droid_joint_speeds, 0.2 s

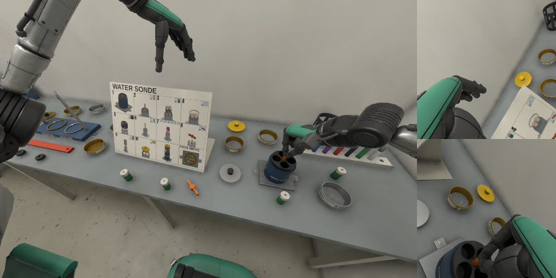R joints 67 64 -62 124 61 -64 31, 474 -151 130, 1 0 -100, 87 49 1, 0, tips 13 40 124, 17 48 125, 7 44 65, -10 42 58, -21 41 53. L joints 92 49 -47 94 80 -92 10, 548 210 362, 0 0 -100, -87 50 0, 96, tips 15 12 123, 21 -106 124, 4 -106 125, -13 -107 122, -28 -104 102. Torso joints 237. Base. Head 13 38. Camera 141 20 491, 68 18 -71, 22 -97 -3

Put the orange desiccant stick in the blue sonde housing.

[-0.02, -0.01, -0.01, -0.02, -0.02, 0.02, 0.00, 1.00, 0.000, 0.000, 0.000, 0.000, 0.000, 0.000, 0.000, 0.002, -0.006, 0.000, 0.004, -0.006, 0.000, 0.000, 0.000, 0.00, -0.01, 0.00, -0.01, 0.00, 0.00, -0.01, 0.00, 0.000, 0.000, 0.000, 0.000, 0.000, 0.000, 0.000, 0.000, 0.000, 0.000, 0.000, 0.000, 0.000, 0.000, 0.000, -0.001, 0.000, 0.000, 0.00, 0.00, 0.00]
